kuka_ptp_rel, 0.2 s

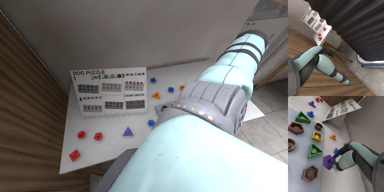R joints -27 95 -63 62 23 70 17, 44 -680 881, 0 1 -100, 95 31 1, 5, tips 13 27 104, 14 51 105, 5 38 52. L joints -56 59 -10 121 92 -26 -68, 66 329 815, 0 0 -100, -62 79 0, 81, tips 13 10 103, 18 -89 104, 3 -90 105. Torso joints 353. Base. Head -55 52. Camera 47 -63 1475, 33 -50 -80, -82 -57 2

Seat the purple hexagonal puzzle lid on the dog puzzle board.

R: PTP_REL {A1 -0.34, A2 -5.64, A3 -0.74, A4 -6.96, A5 -3.66, A6 4.11, A7 -2.60}
R: GRIP(0.0)
L: PTP_REL {A1 0.03, A2 0.04, A3 0.01, A4 0.01, A5 -0.02, A6 -0.03, A7 0.11}
